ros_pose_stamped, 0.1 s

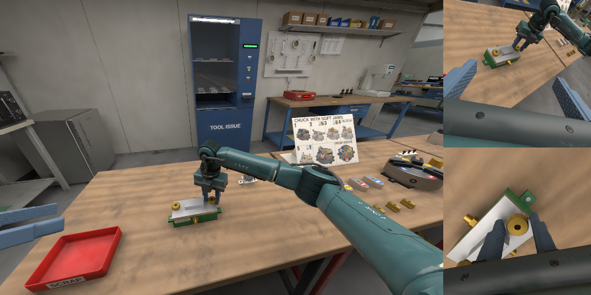R 524 -67 72, 1 0 -100, -52 -85 -1, 36. L 352 240 276, 54 -75 -39, -67 -66 34, 110. Base. Camera 119 -19 505, 87 -18 -46, -21 -98 0
right_pose: {position: {x: 0.5237, y: -0.0672, z: 0.0716}, orientation: {x: -0.963, y: 0.270, z: -0.004, w: 0.002}}
right_gripper: {position: 0.0363}
left_pose: {position: {x: 0.3520, y: 0.2403, z: 0.2761}, orientation: {x: 0.799, y: -0.236, z: 0.437, w: 0.339}}
left_gripper: {position: 0.1100}
base: {forward: 0.0000, left: 0.0000, turn_left: 0.000}

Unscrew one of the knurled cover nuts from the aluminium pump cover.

right_pose: {position: {x: 0.5240, y: -0.0662, z: 0.0716}, orientation: {x: -0.871, y: 0.491, z: -0.004, w: 0.001}}
left_pose: {position: {x: 0.3520, y: 0.2404, z: 0.2760}, orientation: {x: 0.799, y: -0.236, z: 0.437, w: 0.339}}
base: {forward: -0.0002, left: 0.0000, turn_left: 0.000}
